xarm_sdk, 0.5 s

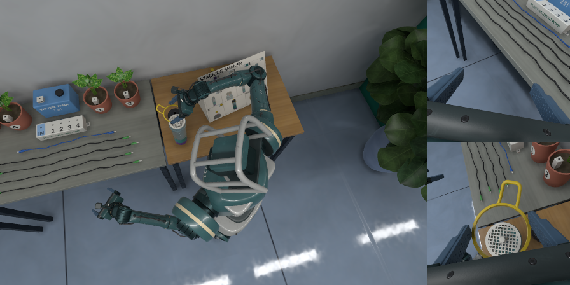R 453 -104 1125, 46 49 -74, 73 -69 0, 93. L 493 408 912, 80 14 -58, 17 -98 1, 110. Base. Camera -36 258 2194, 21 -31 -93, -79 -61 3
right.set_servo_cartesian([453.2, -103.8, 1125.4, 180.0, -42.2, 46.7])
right.set_gripper_position(720)
left.set_servo_cartesian([492.7, 408.3, 912.3, 179.4, -54.6, 10.5])
left.set_gripper_position(850)
base.move(0.0, 0.0, 0.0)

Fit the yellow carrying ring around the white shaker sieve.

right.set_servo_cartesian([454.1, -103.4, 1124.9, 180.0, -42.1, 46.7])
right.set_gripper_position(657)
left.set_servo_cartesian([493.4, 408.5, 911.7, 179.4, -54.5, 10.5])
base.move(-12.4, -22.2, 2.4)
